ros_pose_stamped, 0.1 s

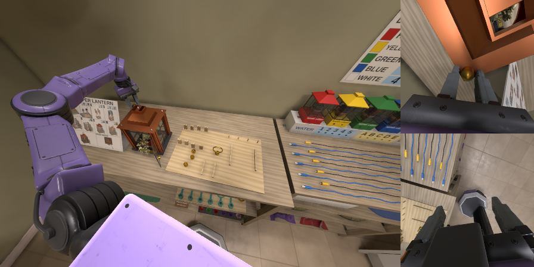R 462 -479 400, 0 0 -100, -71 -71 0, 94. L 495 627 227, 0 0 -100, -94 34 0, 32. Base. Head 26 50. Camera 119 34 693, 58 28 -77, 44 -90 0
right_pose: {position: {x: 0.4622, y: -0.4788, z: 0.4003}, orientation: {x: 0.924, y: -0.383, z: 0.002, w: 0.001}}
right_gripper: {position: 0.0940}
left_pose: {position: {x: 0.4952, y: 0.6271, z: 0.2269}, orientation: {x: -0.573, y: 0.820, z: -0.001, w: 0.002}}
left_gripper: {position: 0.0320}
base: {forward: 0.0000, left: 0.0000, turn_left: 0.000}
head: {pan: 0.455, tilt: 0.873}

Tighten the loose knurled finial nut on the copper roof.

right_pose: {position: {x: 0.4623, y: -0.4790, z: 0.4002}, orientation: {x: 0.924, y: -0.383, z: 0.002, w: 0.001}}
left_pose: {position: {x: 0.4953, y: 0.6272, z: 0.2288}, orientation: {x: -0.787, y: 0.617, z: -0.001, w: 0.002}}
left_gripper: {position: 0.0388}
